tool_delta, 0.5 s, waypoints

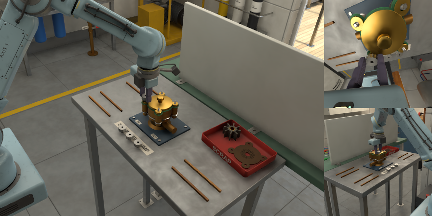R -21 601 848, 0 100 0, 56 0 -83, 27. Base. Camera 717, 3 60 80, 100 -4 0

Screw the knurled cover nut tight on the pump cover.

R504501500500500467507 B500500500
